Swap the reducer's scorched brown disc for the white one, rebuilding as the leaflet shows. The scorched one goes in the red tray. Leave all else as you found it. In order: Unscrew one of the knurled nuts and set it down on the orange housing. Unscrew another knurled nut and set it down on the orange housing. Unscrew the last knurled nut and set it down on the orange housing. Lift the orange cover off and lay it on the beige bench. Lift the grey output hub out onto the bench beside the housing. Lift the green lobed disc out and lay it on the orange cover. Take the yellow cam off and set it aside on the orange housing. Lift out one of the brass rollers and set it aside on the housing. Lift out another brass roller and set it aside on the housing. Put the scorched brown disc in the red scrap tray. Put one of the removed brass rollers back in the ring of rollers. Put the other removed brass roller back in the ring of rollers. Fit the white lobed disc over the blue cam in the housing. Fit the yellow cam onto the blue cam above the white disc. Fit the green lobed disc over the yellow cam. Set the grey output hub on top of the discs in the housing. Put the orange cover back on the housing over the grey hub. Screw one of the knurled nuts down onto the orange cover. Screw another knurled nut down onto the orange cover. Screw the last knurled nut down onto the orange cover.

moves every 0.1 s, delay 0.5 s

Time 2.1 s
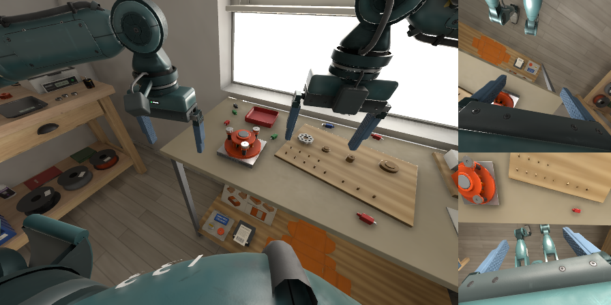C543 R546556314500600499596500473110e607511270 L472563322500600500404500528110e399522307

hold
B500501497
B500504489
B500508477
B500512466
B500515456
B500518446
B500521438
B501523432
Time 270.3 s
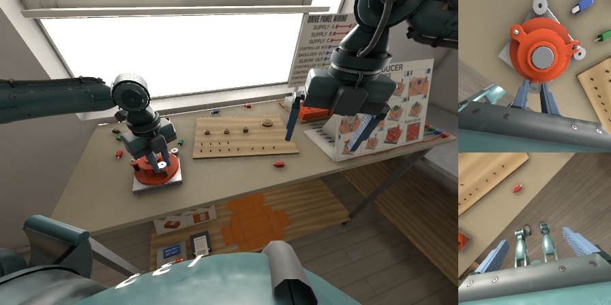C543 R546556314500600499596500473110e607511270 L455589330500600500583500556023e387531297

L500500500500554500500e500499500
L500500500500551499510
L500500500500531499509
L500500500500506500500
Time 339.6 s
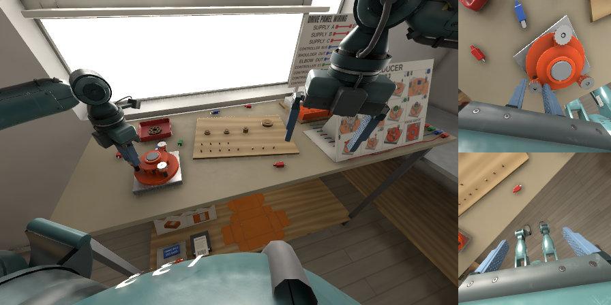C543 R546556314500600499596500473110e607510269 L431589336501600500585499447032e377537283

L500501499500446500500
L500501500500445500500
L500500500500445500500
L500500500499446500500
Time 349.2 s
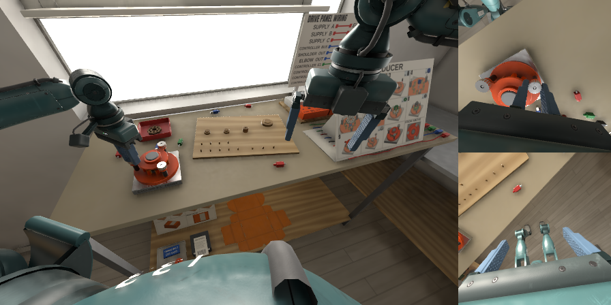C543 R546556314500600499596500473110e607510269 L431589336500600501421500561024e377537282

L499500501500551500500
L499500501500531500500
L499500501500511500500
hold
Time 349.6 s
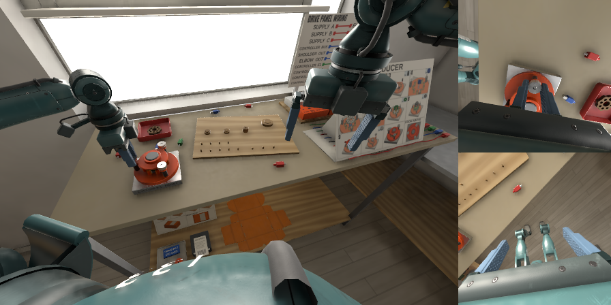C543 R546556314500600499596500473110e607510269 L432589336500600501490499599024e377537282

hold
hold
L499500501500508500492e501496499
L499500501500517500500
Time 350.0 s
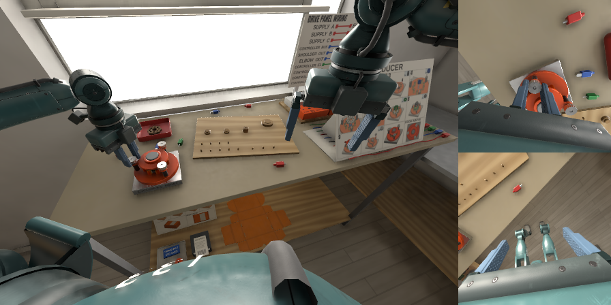C543 R546556314500600499596500473110e607510269 L432589336501600500538499593024e377537283

L499500501500521500500
L499500501500522500500
L499500501500522500500
L499500501501521500500
L499500501501521500500
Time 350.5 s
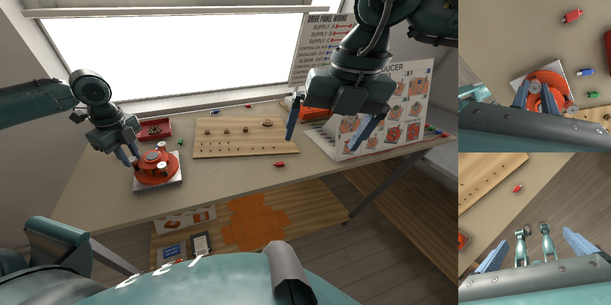C543 R546556314500600499596500473110e607510269 L432589336501600500546499589024e377537282

L499500501500522500500
L499500501500522500500
L499500501501522500500
L499500501501522500500
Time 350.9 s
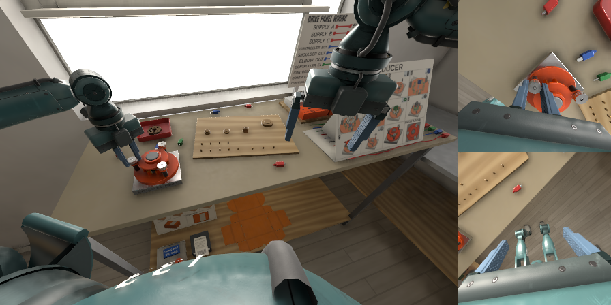C543 R546556314500600499596500473110e607510269 L432589336501600500573499569024e377537282

L499500501500521500500
L500500500500495500500
hold
L500500499500494500500
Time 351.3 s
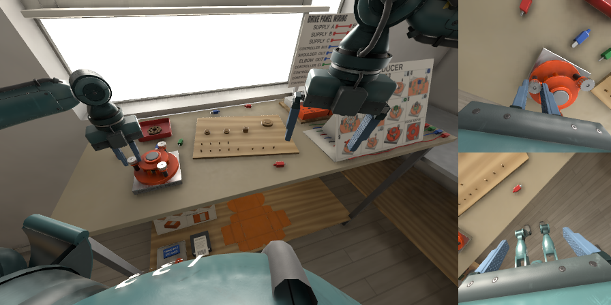C543 R546556314500600499596500473110e607510269 L432589336501600500591499542024e377537282

hold
hold
L500500499500500500510
hold
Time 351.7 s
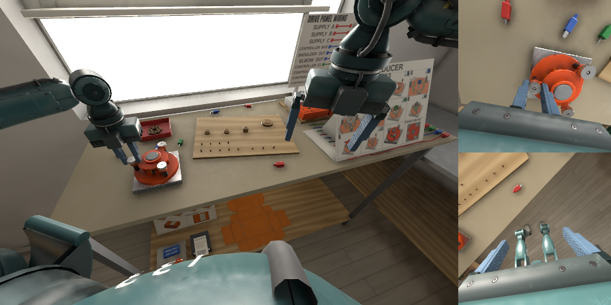C543 R546556314500600499596500473110e607510269 L432589336501600501594499534024e377537282

hold
hold
L500497500
L500487500
L501477500
